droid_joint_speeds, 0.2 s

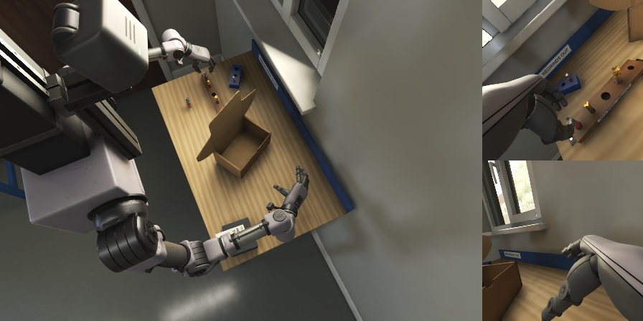R joints 6 9 89 74 -51 -23, 532 -129 919, 12 79 -60, 93 13 35, 96, tips 15 -12 123, 26 105 124, 5 106 125, -16 106 122, -40 102 103. L joints -11 51 93 61 -45 -17, 428 520 893, 0 0 -100, -97 26 0, 36, tips 15 -21 124, 23 -72 125, 5 -72 125, -11 -40 66, -27 -38 59. Torso joints 564. Base. Camera 257 -384 2026, 12 34 -93, 91 -41 -3

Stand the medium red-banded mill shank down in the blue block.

[0.00, 0.00, 0.00, 0.00, 0.00, 0.00, 0.00, 0.000, 0.000, 0.000, 0.000, 0.000, 0.000, 0.000, 0.000, 0.000, 0.000, 0.000, 0.000, 0.000, 0.000, 0.000, 0.05, -0.08, -0.11, 0.01, 0.01, -0.13, 0.70, 0.000, -0.019, 0.000, 0.000, 0.025, 0.000, 0.000, 0.022, 0.000, 0.000, 0.000, 0.000, 0.000, 0.000, 0.000, 0.000, 0.000, 0.000, 0.00]
